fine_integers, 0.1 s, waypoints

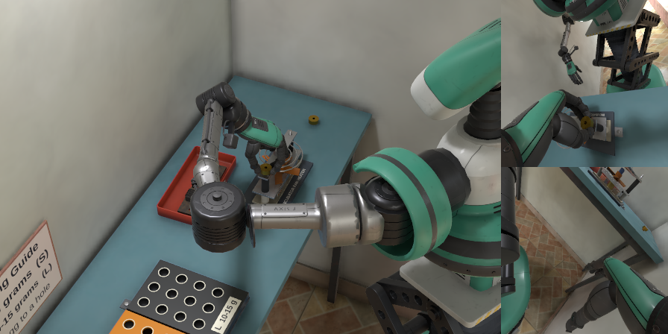R 262 -200 693, 0 0 -100, 70 71 0, 96, tips 15 -12 123, 21 106 124, 4 106 125, -12 107 122, -28 104 102. L 434 207 919, 1 0 -100, 46 89 0, 18, tips 16 -30 124, 24 -62 125, 6 -63 125, -10 -42 57, -22 -41 52. Base. Camera -554 938 2123, 59 -41 -70, -57 -82 0
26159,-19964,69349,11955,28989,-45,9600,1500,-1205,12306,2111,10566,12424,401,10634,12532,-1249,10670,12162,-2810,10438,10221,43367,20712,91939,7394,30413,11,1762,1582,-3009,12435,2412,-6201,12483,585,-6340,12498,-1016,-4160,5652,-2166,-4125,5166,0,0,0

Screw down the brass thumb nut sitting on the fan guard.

26082,-20050,69270,12018,28947,-35,9600,1492,-1201,12307,2112,10562,12425,393,10631,12533,-1256,10666,12164,-2816,10434,10224,43432,20610,91998,14523,27787,-42,455,1570,-2906,12436,2417,-6305,12486,588,-6353,12410,-932,-4069,5730,-2110,-4054,5226,-16,0,-4
